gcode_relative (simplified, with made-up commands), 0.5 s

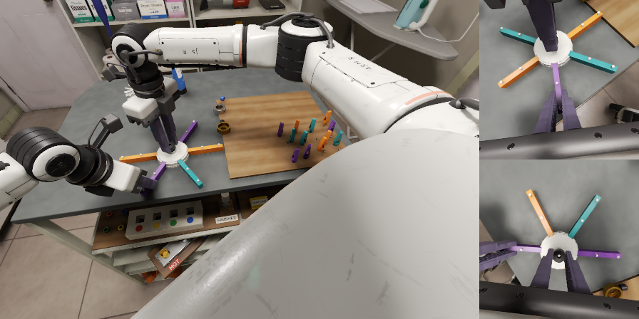R 559 -182 50, 0 1 -100, 41 -91 0, 24. L 504 -81 20, 21 -38 -90, -88 -48 0, 11. Base. Head -42 50. Camera 127 -52 475, 47 -43 -77, -67 -74 0

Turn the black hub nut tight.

T1 G91 G1 X0.3 Y-0.5 Z-0.6 A-0.3 B0.2 C-29.8 S0.0
T2 G91 G1 X0.0 Y0.0 Z0.0 A0.0 B0.0 C0.0 S0.4
